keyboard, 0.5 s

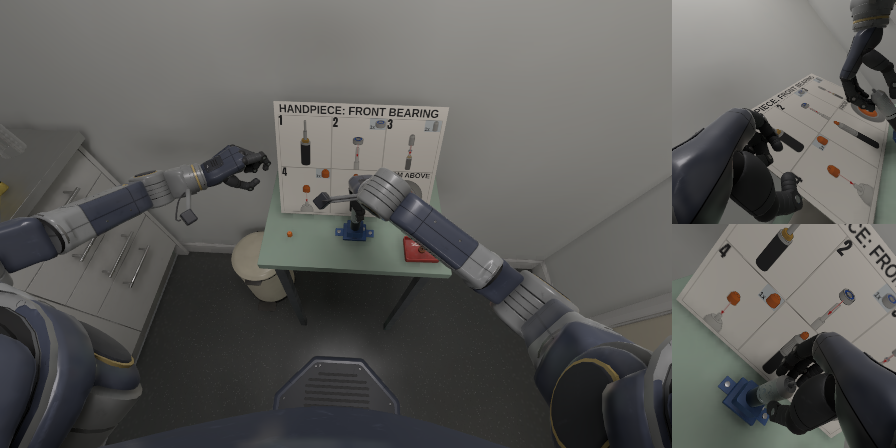R 53 577 395, 1 100 0, -11 0 99, 30, tips 15 24 124, 21 70 125, 4 69 125, -12 70 122, -28 72 109. L -176 530 466, 62 70 34, -62 71 -34, 16, tips 17 -25 107, 17 -69 108, 6 -44 74, -10 -40 66, -21 -39 60. Base. Head 3 58. Camera 692, 0 85 52, 100 0 0

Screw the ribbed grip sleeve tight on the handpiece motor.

R> k1 q55
